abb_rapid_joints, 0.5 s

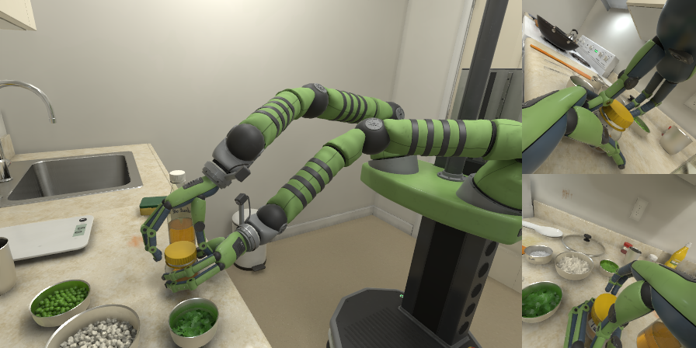R joints -6 77 36 45 -95 44 72, 910 35 70, 18 16 -97, 97 -18 15, 85, tips 15 -12 142, 23 87 144, 6 87 144. L joints -47 103 -68 64 95 -23 52, 925 13 21, 91 -29 -30, -34 -93 -13, 63, tips 15 -3 147, 24 -81 145, 7 -82 145. Torso joints 536. Camera 1000 531 408, -44 -83 -34, -89 46 2
T_ROB_R: MoveAbsJ [-5.6,77.1,36.1,45.5,-94.9,44.4,71.9], vmax, fine, tool0;
T_ROB_R: g_MoveTo 84.6;
T_ROB_R: Set_thumb [14.6,-12.3,142.1];
T_ROB_R: Set_index [23.2,87.1,144.0];
T_ROB_R: Set_middle [6.4,87.4,143.8];
T_ROB_L: MoveAbsJ [-46.6,102.8,-67.8,64.0,94.8,-23.0,52.3], vmax, fine, tool0;
T_ROB_L: g_MoveTo 63.2;
T_ROB_L: Set_thumb [15.5,-3.1,146.8];
T_ROB_L: Set_index [23.5,-80.6,145.0];
T_ROB_L: Set_middle [6.8,-82.0,145.4];
Set_torso [535.7];

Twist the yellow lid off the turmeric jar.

T_ROB_R: MoveAbsJ [-14.6,83.3,30.5,32.2,-95.6,58.9,87.6], vmax, fine, tool0;
T_ROB_R: g_MoveTo 78.8;
T_ROB_R: Set_thumb [14.9,-5.7,143.6];
T_ROB_R: Set_index [23.2,87.3,144.0];
T_ROB_R: Set_middle [6.4,87.6,143.9];
T_ROB_L: MoveAbsJ [-46.3,102.7,-67.5,63.7,95.0,-22.8,51.9], vmax, fine, tool0;
T_ROB_L: g_MoveTo 48.1;
T_ROB_L: Set_thumb [16.5,-21.3,148.5];
T_ROB_L: Set_index [21.3,-58.7,140.0];
T_ROB_L: Set_middle [6.1,-71.0,143.0];
